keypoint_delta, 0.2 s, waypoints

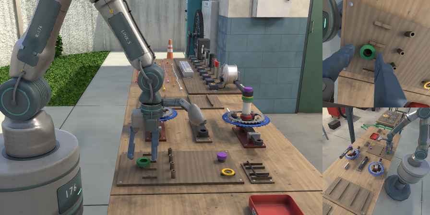R -30 475 954, -1 100 0, 100 1 4, 55. Base. Camera 513, 0 32 95, 100 0 0

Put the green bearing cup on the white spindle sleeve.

R499517500504501500495500500 B500500500
